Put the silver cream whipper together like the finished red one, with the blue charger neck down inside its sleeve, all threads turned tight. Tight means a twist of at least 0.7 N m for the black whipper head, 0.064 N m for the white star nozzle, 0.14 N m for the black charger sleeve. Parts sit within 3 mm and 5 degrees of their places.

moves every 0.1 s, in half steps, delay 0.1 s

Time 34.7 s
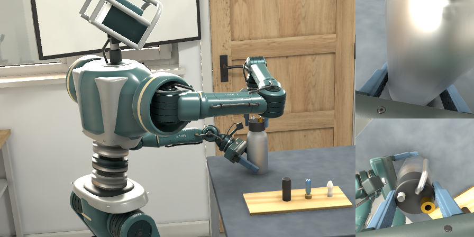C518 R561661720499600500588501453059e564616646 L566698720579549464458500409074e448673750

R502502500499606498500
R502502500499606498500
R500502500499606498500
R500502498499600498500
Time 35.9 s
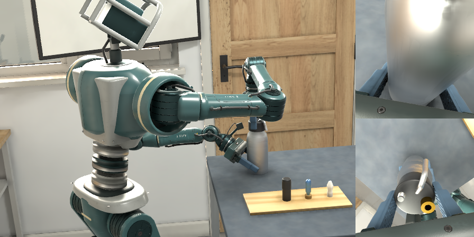C518 R561661721500600500456500410059e564618646 L566698720579549464458500409074e448673750

R500500498500524500500
R500500500500526500500e501492502
R500500500498526500500
R500500500498526500500
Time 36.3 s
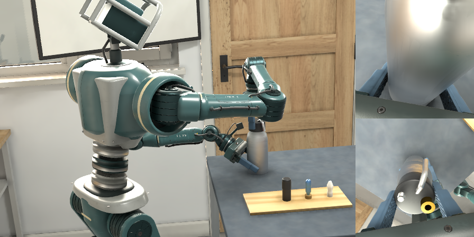C518 R561661721500600500441500419059e564618646 L566698720579549463457500410074e448674750

R502500500500522500500
R502500500500516500500
R502500500500514500500
R500502500500514500500
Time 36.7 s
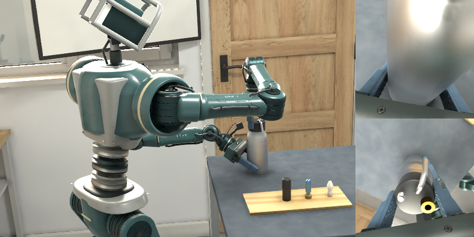C518 R561661721500600500432500427059e564618646 L566698720578549462456500410074e448674751

R500502498500514500500
R502502499500514500500
R502500500500514500500
R500500500500498500500 L500500500500500500500
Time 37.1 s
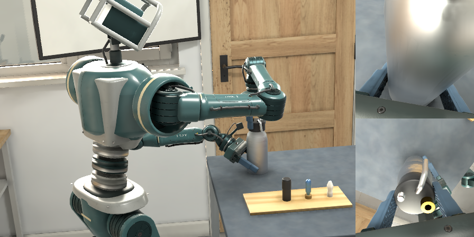C518 R561661721500600500428500431059e564618646 L566698720578549462456500410074e449674751

hold
hold
hold
hold
R500500500500496500511
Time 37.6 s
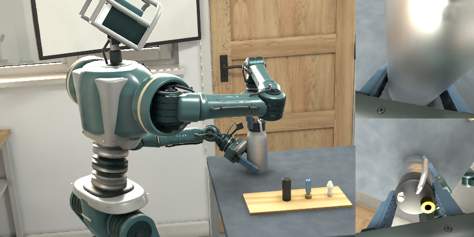C518 R561661721500600500427500431059e564618646 L566698720579549463457500410074e448674751

hold
hold
hold
R500480500
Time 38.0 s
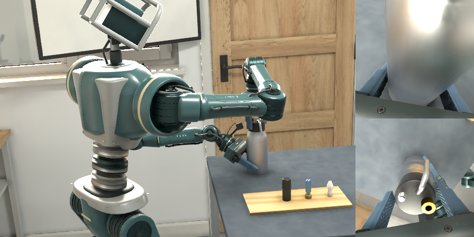C518 R561661721500600500428500430070e564618646 L566698720579549462456501410074e448674751

R500444500e502464500
R513442482500484500496e506452483 Le500496500
R539478450500456500500e511474453
R559516426500434500494
